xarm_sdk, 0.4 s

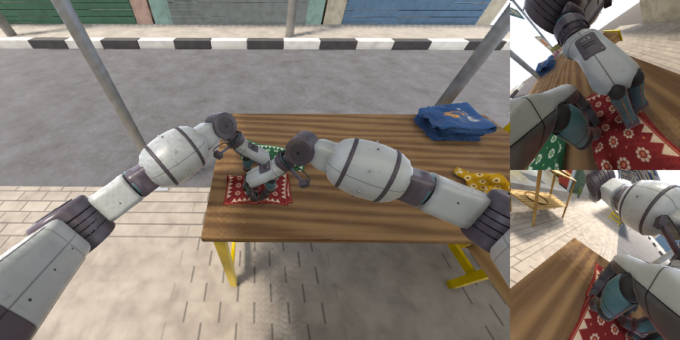R 612 -16 821, 3 0 -100, 2 100 1, 0, tips 22 51 151, 29 71 154, 6 71 154. L 703 -7 820, -3 0 -100, 2 100 -1, 0, tips 23 -53 150, 30 -72 153, 6 -71 152. Base. Head 0 48. Camera 203 0 1417, 67 0 -74, 0 -100 0
right.set_servo_cartesian([612.2, -15.9, 820.7, 179.7, 1.7, 178.8])
right.set_gripper_position(0)
right.move_thumb(21.8, 50.8, 150.9)
right.move_index(28.8, 71.1, 153.5)
right.move_middle(6.0, 71.4, 153.5)
left.set_servo_cartesian([702.5, -7.1, 819.7, -179.7, -1.5, 178.8])
left.set_gripper_position(0)
left.move_thumb(23.0, -52.9, 150.5)
left.move_index(29.6, -71.5, 153.4)
left.move_middle(5.9, -70.8, 152.5)
base.move(0.0, 0.0, 0.0)
head.move(0.0, 48.1)

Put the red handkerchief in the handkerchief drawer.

right.set_servo_cartesian([613.3, -17.4, 825.3, 180.0, 1.6, 178.8])
right.move_thumb(24.2, 69.5, 143.7)
right.move_index(28.8, 55.9, 147.5)
right.move_middle(6.8, 64.5, 150.3)
left.set_servo_cartesian([702.6, -5.6, 824.1, -180.2, -1.5, 178.3])
left.move_thumb(24.0, -70.6, 143.3)
left.move_index(29.7, -56.8, 147.5)
left.move_middle(5.9, -65.9, 150.5)
base.move(0.0, 0.1, 0.0)
head.move(-0.1, 48.1)
